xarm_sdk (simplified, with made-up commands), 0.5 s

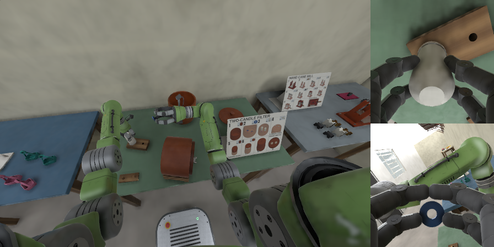R 527 61 380, -4 100 8, 88 8 -48, 0, tips 18 -9 130, 18 4 130, -18 19 130, -18 -20 130. L 636 278 108, 0 -1 -100, -70 -72 1, 26, tips 19 20 145, 18 -22 145, -18 -22 145, -18 22 145. Base. Head -10 50. Camera 111 -13 799, 63 -11 -77, -17 -98 0
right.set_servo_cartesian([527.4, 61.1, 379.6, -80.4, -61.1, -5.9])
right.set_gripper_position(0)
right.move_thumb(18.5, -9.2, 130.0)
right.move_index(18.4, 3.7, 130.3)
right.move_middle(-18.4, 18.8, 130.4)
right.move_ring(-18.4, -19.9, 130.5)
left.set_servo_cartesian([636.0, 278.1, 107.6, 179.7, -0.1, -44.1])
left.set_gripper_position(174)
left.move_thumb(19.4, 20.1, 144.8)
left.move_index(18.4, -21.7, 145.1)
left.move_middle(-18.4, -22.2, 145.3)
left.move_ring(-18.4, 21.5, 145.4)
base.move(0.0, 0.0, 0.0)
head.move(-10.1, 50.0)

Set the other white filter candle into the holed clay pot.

right.set_servo_cartesian([527.3, 61.0, 379.7, -80.4, -61.2, -5.8])
right.set_gripper_position(4)
right.move_thumb(18.5, -7.9, 129.2)
right.move_index(18.4, 1.9, 129.3)
right.move_middle(-18.4, 15.9, 129.4)
right.move_ring(-18.4, -17.0, 129.4)
left.set_servo_cartesian([635.5, 277.7, 128.6, 179.7, -0.1, -44.1])
left.set_gripper_position(73)
left.move_thumb(18.3, -8.9, 129.8)
left.move_index(19.4, 21.3, 120.1)
left.move_middle(-17.4, 20.8, 120.3)
left.move_ring(-17.4, -21.5, 119.4)
base.move(0.1, 0.1, 0.0)
